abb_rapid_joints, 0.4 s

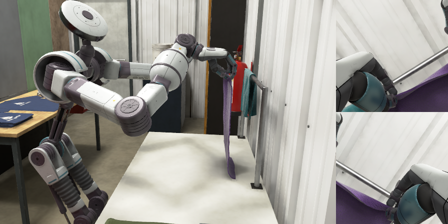R joints 96 33 -51 112 26 -89 54, 813 -76 1302, 50 1 -87, 87 1 50, 0, tips 23 52 151, 29 73 154, 6 70 153. L joints 100 40 -56 113 31 -86 58, 810 121 1300, 49 1 -87, -87 -2 -49, 0, tips 21 -54 151, 28 -72 154, 5 -66 152. Torso joints 489. Base. Camera 739 -1475 1502, -14 96 -26, 99 15 0
T_ROB_R: MoveAbsJ [95.6,33.0,-51.1,111.9,26.4,-88.7,53.9], vmax, fine, tool0;
T_ROB_R: g_MoveTo 0.0;
T_ROB_R: Set_thumb [23.2,51.8,150.8];
T_ROB_R: Set_index [28.9,73.5,154.3];
T_ROB_R: Set_middle [6.2,70.1,153.0];
T_ROB_L: MoveAbsJ [99.6,40.1,-56.2,113.2,30.8,-86.0,57.8], vmax, fine, tool0;
T_ROB_L: g_MoveTo 0.0;
T_ROB_L: Set_thumb [21.0,-54.3,150.6];
T_ROB_L: Set_index [27.6,-71.7,154.0];
T_ROB_L: Set_middle [5.1,-66.2,151.7];
Set_torso [489.3];
Set_base [0.0,0.0,0.0];

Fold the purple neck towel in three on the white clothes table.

T_ROB_R: MoveAbsJ [93.2,34.9,-51.0,118.4,30.0,-94.6,56.6], vmax, fine, tool0;
T_ROB_R: Set_thumb [25.0,76.6,139.6];
T_ROB_R: Set_index [28.9,51.5,145.3];
T_ROB_R: Set_middle [6.7,62.1,149.0];
T_ROB_L: MoveAbsJ [97.0,41.9,-55.7,119.9,33.9,-91.6,60.2], vmax, fine, tool0;
T_ROB_L: Set_thumb [25.6,-78.4,139.5];
T_ROB_L: Set_index [28.6,-50.3,145.0];
T_ROB_L: Set_middle [5.9,-60.2,149.0];
Set_base [0.0,-0.1,0.0];
